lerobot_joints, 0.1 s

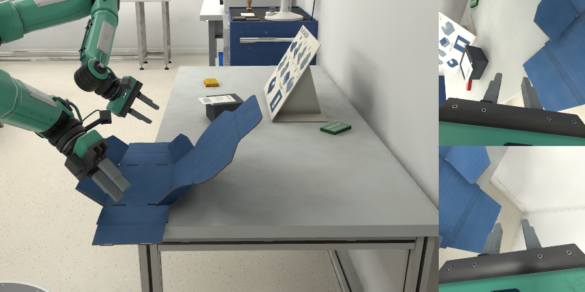R joints 104 43 -127 132 34 -91 50, 545 -260 889, 69 -36 -63, 43 -49 76, 36. L joints 104 41 -127 132 35 -90 52, 545 242 887, 70 33 -64, -45 -49 -75, 36. Torso joints 571. Base. Camera 750 -1179 1349, 0 93 -37, 100 0 -1
{"right_j1.pos": 103.8, "right_j2.pos": 43.5, "right_j3.pos": -126.8, "right_j4.pos": 132.0, "right_j5.pos": 33.8, "right_j6.pos": -90.8, "right_j7.pos": 50.0, "right_grip.pos": 33, "left_j1.pos": 104.1, "left_j2.pos": 41.0, "left_j3.pos": -126.9, "left_j4.pos": 131.9, "left_j5.pos": 34.6, "left_j6.pos": -89.9, "left_j7.pos": 51.6, "left_grip.pos": 33, "t1.pos": 571.0, "forward.pos": 0.0, "left.pos": 0.0, "turn_left.pos": 0.0}

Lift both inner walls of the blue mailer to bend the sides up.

{"right_j1.pos": 95.2, "right_j2.pos": 48.6, "right_j3.pos": -129.9, "right_j4.pos": 137.2, "right_j5.pos": 7.2, "right_j6.pos": -96.5, "right_j7.pos": 46.8, "right_grip.pos": 33, "left_j1.pos": 95.9, "left_j2.pos": 46.0, "left_j3.pos": -130.3, "left_j4.pos": 137.2, "left_j5.pos": 8.6, "left_j6.pos": -96.0, "left_j7.pos": 48.7, "left_grip.pos": 33, "t1.pos": 572.0, "forward.pos": 0.1, "left.pos": 0.1, "turn_left.pos": 0.0}
